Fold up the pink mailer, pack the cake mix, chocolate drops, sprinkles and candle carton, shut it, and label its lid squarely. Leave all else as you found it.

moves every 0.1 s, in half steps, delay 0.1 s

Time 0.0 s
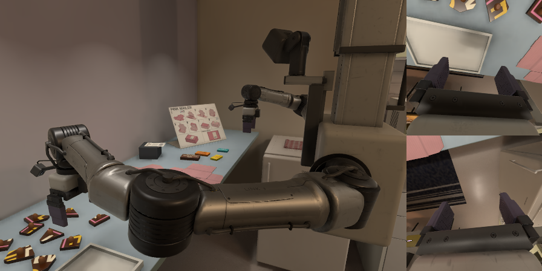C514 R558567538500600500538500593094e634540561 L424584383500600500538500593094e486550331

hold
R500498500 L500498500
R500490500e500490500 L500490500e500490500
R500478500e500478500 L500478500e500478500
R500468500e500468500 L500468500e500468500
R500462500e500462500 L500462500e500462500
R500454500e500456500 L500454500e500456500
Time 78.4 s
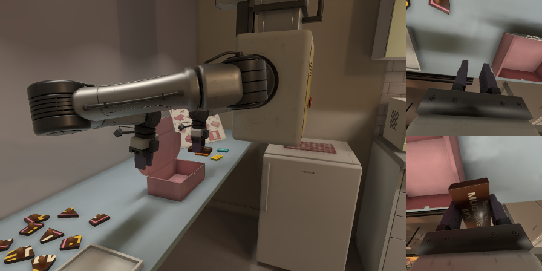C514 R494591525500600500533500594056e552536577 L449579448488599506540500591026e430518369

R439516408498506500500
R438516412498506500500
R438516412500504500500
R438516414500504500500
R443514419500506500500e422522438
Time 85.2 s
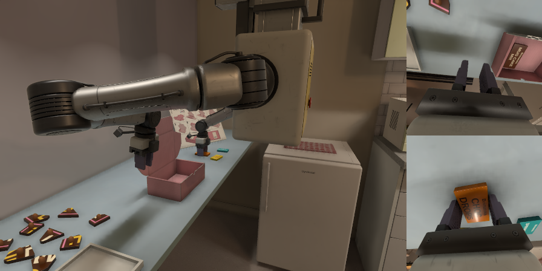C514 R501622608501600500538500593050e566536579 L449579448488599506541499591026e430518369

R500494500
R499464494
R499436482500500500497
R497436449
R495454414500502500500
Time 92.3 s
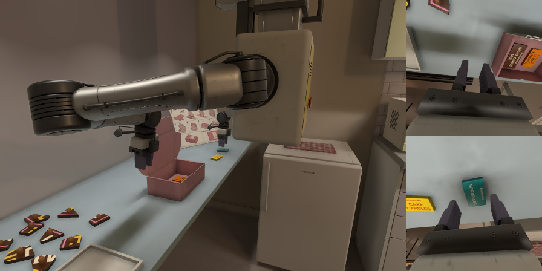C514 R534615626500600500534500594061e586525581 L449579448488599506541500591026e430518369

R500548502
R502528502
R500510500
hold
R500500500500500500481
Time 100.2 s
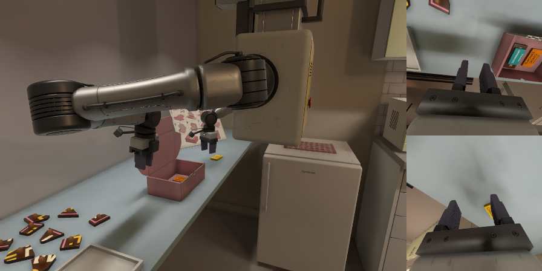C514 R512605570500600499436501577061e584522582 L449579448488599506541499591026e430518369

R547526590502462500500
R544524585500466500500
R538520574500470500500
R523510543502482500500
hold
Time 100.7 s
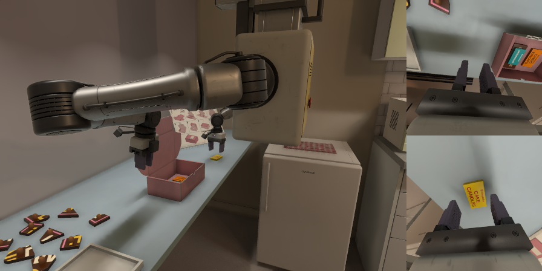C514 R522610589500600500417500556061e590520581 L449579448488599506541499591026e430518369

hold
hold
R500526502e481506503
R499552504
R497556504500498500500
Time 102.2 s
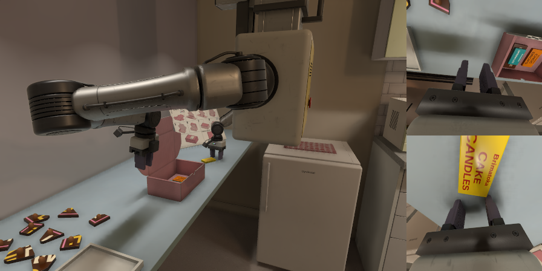C514 R522622590500600500417500555043e585524581 L449579448488599506541499591026e430518369

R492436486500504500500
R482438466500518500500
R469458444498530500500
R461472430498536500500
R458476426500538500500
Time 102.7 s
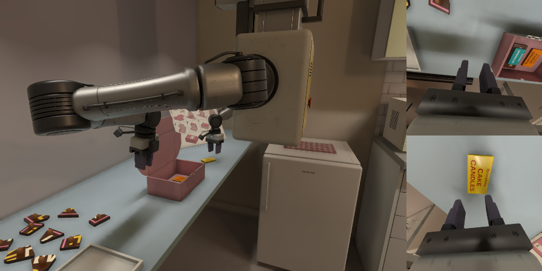C514 R516609579500600500429500570043e586521582 L449579448488599506540500591026e430518369

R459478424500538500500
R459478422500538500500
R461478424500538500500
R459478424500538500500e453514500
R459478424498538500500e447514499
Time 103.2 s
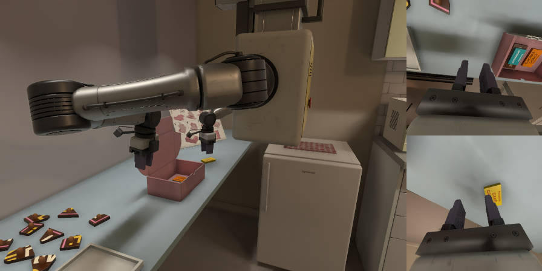C514 R505603558500600501458500591043e576525582 L449579448488599506541500591026e430518369

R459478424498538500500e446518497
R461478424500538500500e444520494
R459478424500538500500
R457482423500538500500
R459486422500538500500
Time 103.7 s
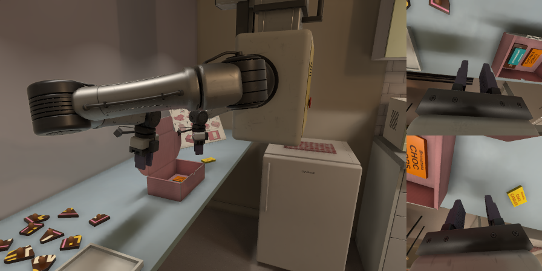C514 R493597538500600501492500600043e560530580 L449579448488599506540500591026e430518369

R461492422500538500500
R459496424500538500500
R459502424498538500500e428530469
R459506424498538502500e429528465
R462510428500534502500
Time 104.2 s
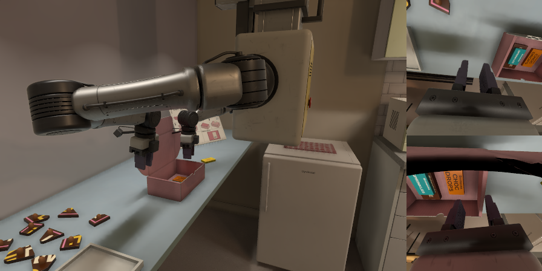C514 R482596517500600500528500596043e541539572 L449579448488599506540500591026e430518369

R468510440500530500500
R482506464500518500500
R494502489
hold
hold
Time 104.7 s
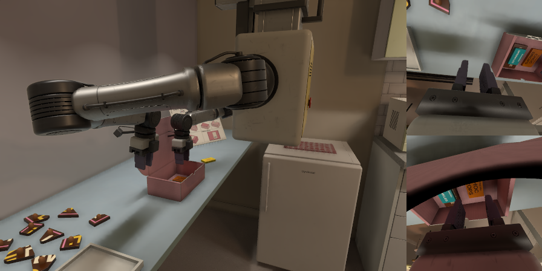C514 R478598509500600500541500591043e534543567 L449579448488599506541499591026e430518369

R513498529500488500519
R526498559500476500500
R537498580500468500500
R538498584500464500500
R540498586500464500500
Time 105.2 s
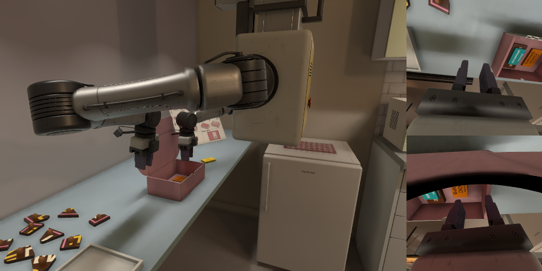C514 R485597523500600500520500598050e547537575 L449579448488599506541499591026e430518369

R539500588500464500500
R540504586500464500500
R538510586500464500500e566464520
R538516584500464498500
R538520584500464500500
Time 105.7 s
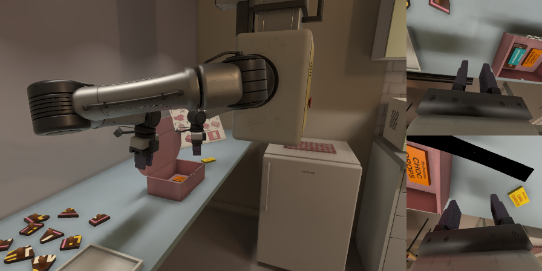C514 R495599547500600500486500599062e565528581 L449579448488599506541499591026e430518369

R538526584500464500500
R538528582502464500500
R536530582502464500500
R536532582500464500500
R534530575500466500500
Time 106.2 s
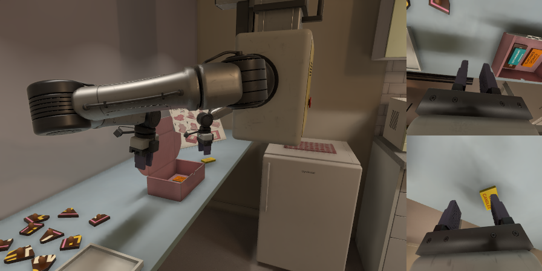C514 R505607569500600500454500589062e578525582 L449579448488599506540499591026e430518369

R530524562500472500500
R518514538502484500500
hold
hold
hold
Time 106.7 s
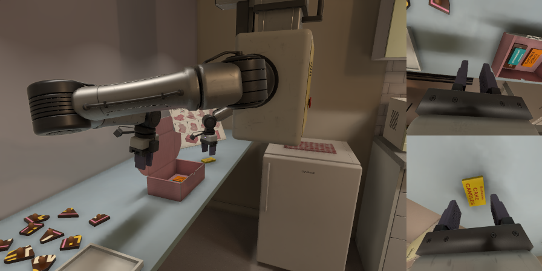C514 R510610578500600500443500582062e581524582 L449579448488599506540500591026e430518369

R500526502
R499550504
R498558502
R500548502e476518498
R500528500
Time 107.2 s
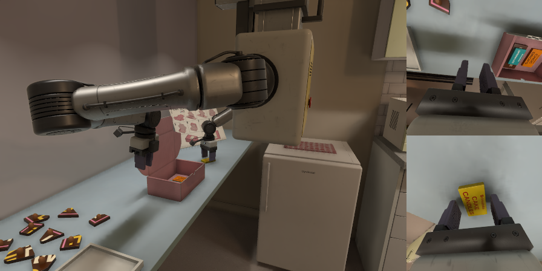C514 R510621578500600500443500582062e577529581 L449579448488599506540500591026e430518369

R500508502500500500500
R500500500
R500500500500500500481
hold
R500500500
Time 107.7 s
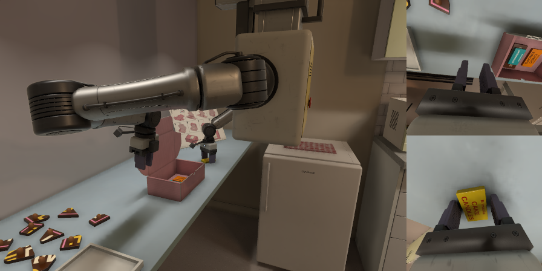C514 R510622579500600500443500582058e576529581 L449579448488599506541499591026e430518369

hold
hold
hold
R500494500
R499466496500500500497
R494440489500502500500
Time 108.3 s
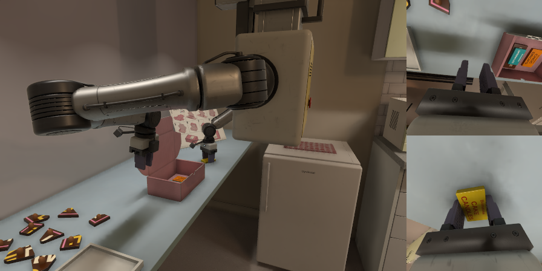C514 R509621578500600500443500582044e577528581 L449579448488599506540500591026e430518369

R484438467500514500500
R474452441500526500500
R466462425500532500500
R463468420498536500500
R462472418498536500500
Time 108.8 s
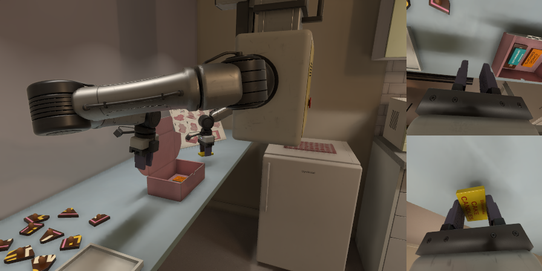C514 R503607565500600500460500592044e574527582 L449579448488599506540500591026e430518369

R462472416500536500500
R462472416500536500500e446512495
R464472417500536500500
R464472417500534500500
R464474417498534500500
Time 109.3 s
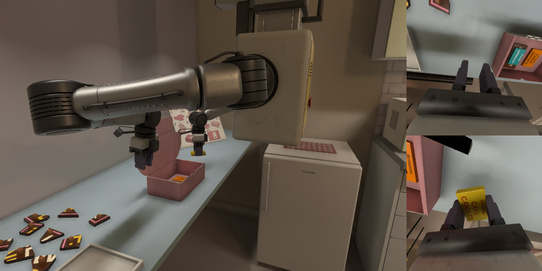C514 R493599542500600501492499600044e560531580 L449579448488599506541500591026e430518369

R462480416498536500500
R462488416500536500500
R462496416500536500500
R464502417500534500500e427530465
R467508423500532500500e433528464
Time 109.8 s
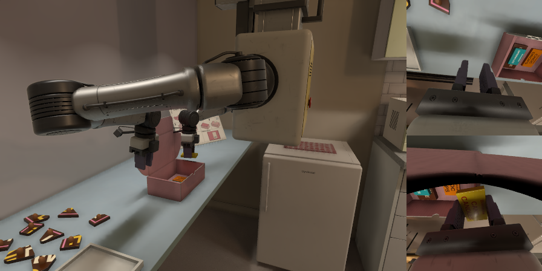C514 R483596520500600500525500597044e541539572 L449579448488599506540500591026e430518369

R471510434500528500500e445528464
R482508462500516500500e470518476
R494502487
hold
hold
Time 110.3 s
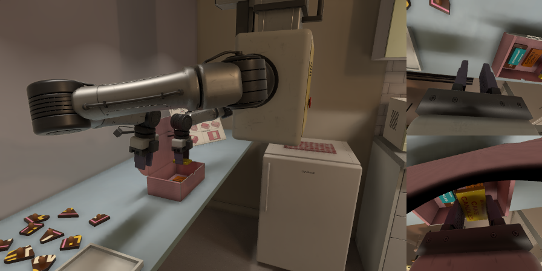C514 R478597508500600501540499591044e533543567 L449579448488599506541499591026e430518369

R500532500
R500564502
R502580500
R500576500
R500562500
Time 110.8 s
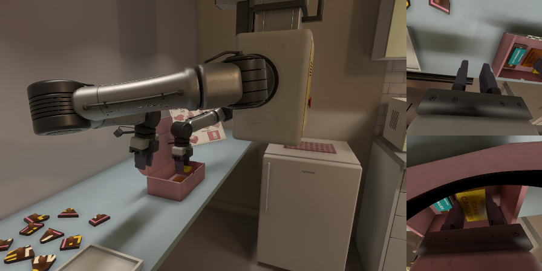C514 R478611509500600500540500592044e535550564 L449579448488599506540500591026e430518369

R500542500500502500512
R500520500
R500506500
hold
hold
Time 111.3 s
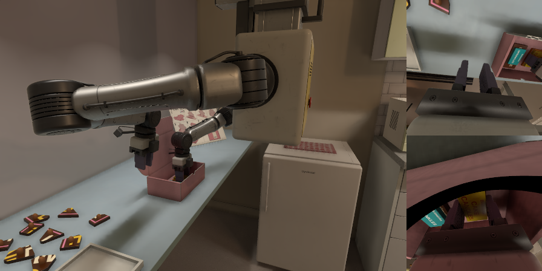C514 R478618508501600500541500591044e535552563 L449579448488599506541499591026e430518369

hold
hold
hold
hold
hold
R500466500e496480511 L501472518
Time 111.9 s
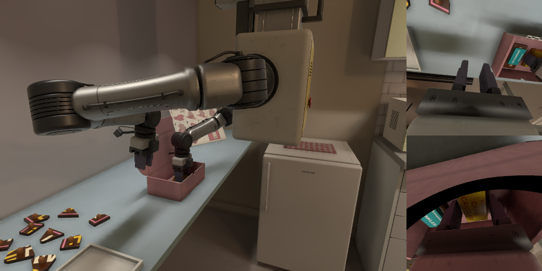C514 R478619508500600500541500591056e535553563 L449579448488599506541499591026e430518369

R500430500e495466519 L502444537
R499408506e494458521 L501424553
R505406507498500500538 L502418555
R524420527491500503500 L504416558
R542438550485500505500 L503420562
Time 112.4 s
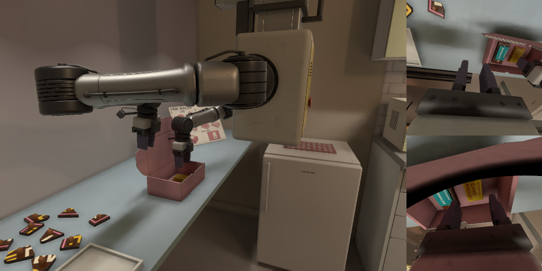C514 R480597511499600498541502591062e538542570 L449560460488599506541500591026e428508381

R547452569480500509500 L506430570
R533458577478500508500 L505438578
R504460582478500508500 L505452588e509466585
R476462581480500511500 L504466592
R459466572482500509500 L503478588
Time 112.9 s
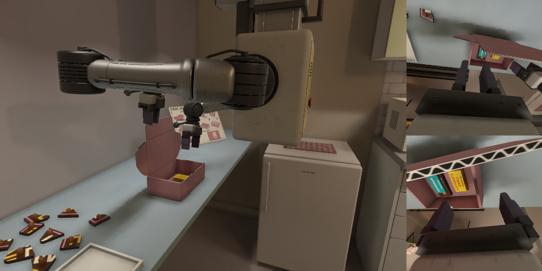C514 R484585531491597479540523589094e560531580 L451545482488599506540500591026e430499402

R459472560485500505500 L505488576
R474482534491500505500 L502496545
R490494510
L500502500
hold
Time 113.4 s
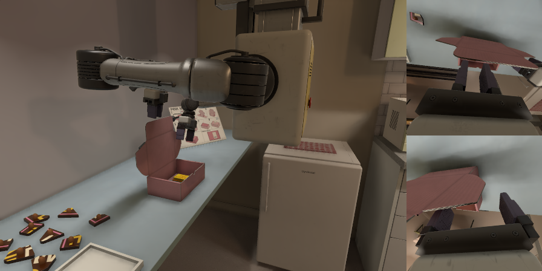C514 R479581539487595472539531587094e561530580 L451543493488599506540500591026e433498412

R498500502 L500504500
R487500506500498500500 L500518498
R478500510e480494499 L500530498500498502500
R482500509e484494499 L500528500
L502518500
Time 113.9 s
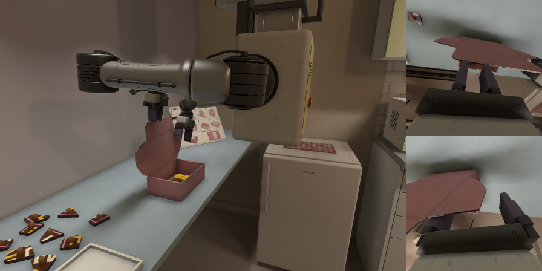C514 R475581541488595472538531587094e558529580 L451548493487599506540500592026e432501412

L509512495
L517512493
L524514490
L531518487
L537524484
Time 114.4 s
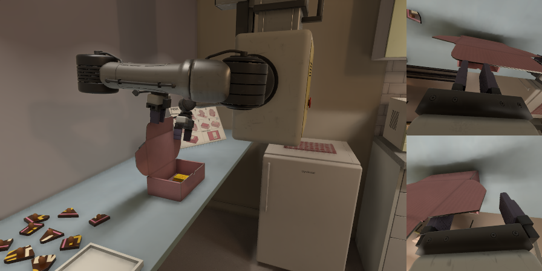C514 R475581541488595472538531587094e558529580 L456548491486599506539500592026e432501412

R504500503500498500500 L544532481
R513500517502490502500 L546542480
R527500531503480505500 L546552480e498524502
R537498545503474507500 L539562485
R537498553505470509500 L528570489
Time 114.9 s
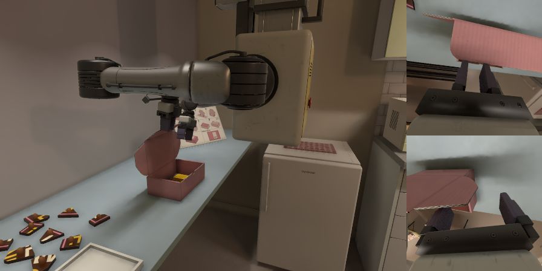C514 R480581547488595472525530592094e564527581 L467558486486599506539500592026e432506413

R532498558504468511500 L515574495
R520498558504468511500 L502572498
R500498559505468509500 L487566506
R478498557505468509500 L476556510
R459496548505468509500 L470544511
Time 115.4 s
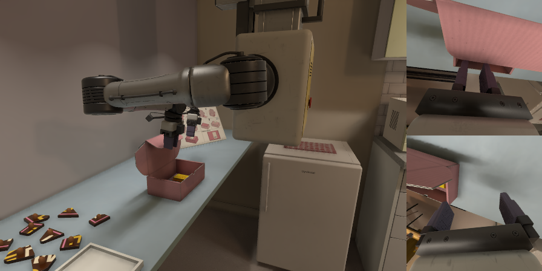C514 R483580563488595472494528596094e569525582 L466576487487599506540500592026e433517413

R451496538505468509500 L474530508
R444496519504468511500 L503510480e496500487
R443498502504468511500 L533490449500502500540e489490470
R446500486505470509500 L535464429502510498540e483478448
R451500481505476507500 L518444422505520497540e478462427
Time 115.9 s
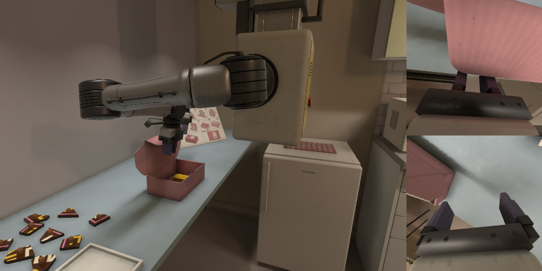C514 R470580567488595471466523591094e558527581 L468578481487599506541499591026e433518410

R468500486503486505500 L491434423507530495540
L468436429509534495540
L442454437509534495540
L420476445509534497540
R500500500 L406492455509534497540
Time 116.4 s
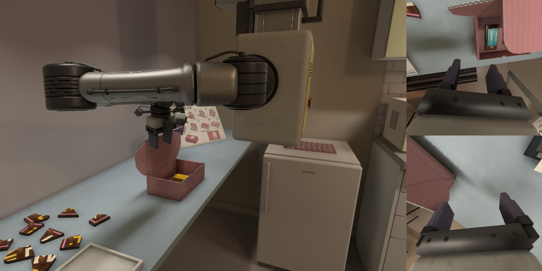C514 R465580565488595472457520588094e552529579 L457563461495598518567491573062e428508378

L401502460509534495532
L400516468509534495500
L400528478509536497500e510508453
L407542498509536497500
L415554511509536497500
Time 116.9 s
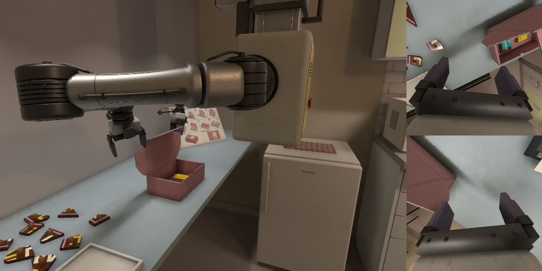C514 R465580565488595472457520588094e552529579 L430568454506596526586482547094e431511362

L433562525509532497500
L450560528506526499500
L472538519504516501500
L490514508502506500500
hold
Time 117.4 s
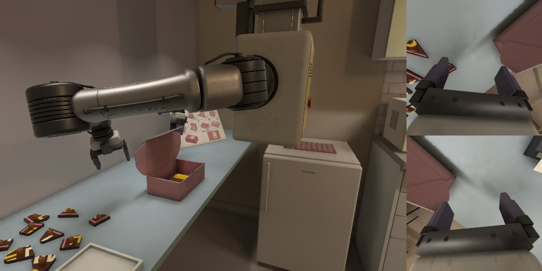C514 R465580565488595472457520588094e552529579 L419580459513595529593479529094e430519368

hold
hold
hold
R504500487 L512500512500502500500
R511500473500502500500 L523500520
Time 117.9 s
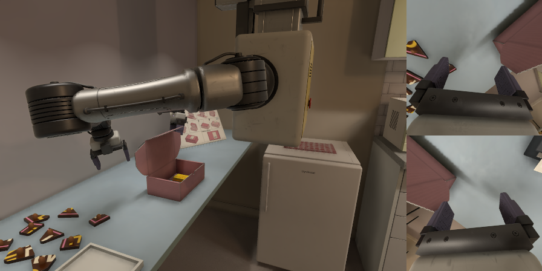C514 R465579564488595472457521588094e552529579 L420580460513595529594479528094e430519368

R517500474500506498500e513492504 L528500513500498500500
R522502481498508498500 L527500499498492498500
R525502486497514495500 L526502490497486495500
R528502489497520493500 L527502486497480493500
R529502487495526493500 L529504485497474491500
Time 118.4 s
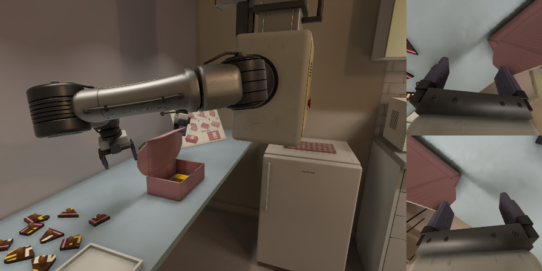C514 R471580560488595472468523592094e558527580 L427580459512595528590477537094e430519367

R529504485495530491500 L531504485497470491500
R530502479495534491500 L538504490496466489500e502496488
R532502469494536491500 L545504496496464489500
R528504454494536491500 L553504509496464489500
R524506443494536489500 L557504520496464489500
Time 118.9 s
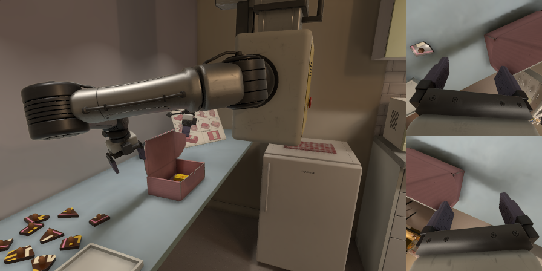C514 R480580554487595472499528596094e565526582 L437581457513595529573471563094e431519364

R513504435494536489500 L555504532496462489500
R502502441495532491500 L544502538496466489500
R493502484498512498500 L507502516499490496500
R486500534501486504500 L466500488501514504500
R471498562505472507500 L435498478503528509500
